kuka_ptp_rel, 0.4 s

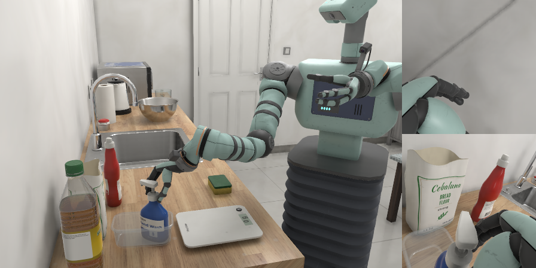R joints 54 -2 28 64 -22 -112 139, 609 -358 131, 43 -16 -89, -35 -94 -1, 37, tips 14 14 105, 18 64 106, 4 63 105. L joints 93 55 -73 135 43 -88 -133, 449 -11 426, 49 -87 7, -84 -45 31, 81, tips 13 10 103, 18 -89 104, 3 -89 105. Torso joints 362. Camera 1206 142 543, -82 -49 -30, -52 86 0

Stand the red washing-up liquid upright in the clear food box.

R: PTP_REL {A1 -0.47, A2 0.14, A3 -1.08, A4 1.54, A5 1.59, A6 -1.79, A7 0.27}
R: GRIP(40.7)
R: SET_thumb({thumb_x -1.0, thumb_y -0.7, thumb_z 0.0})
R: SET_index({index_x -0.9, index_y 0.7, index_z -0.9})
R: SET_middle({middle_x 0.0, middle_y 1.5, middle_z 0.0})
L: PTP_REL {A1 -0.06, A2 -0.03, A3 -0.03, A4 0.02, A5 -0.07, A6 -0.04, A7 0.04}
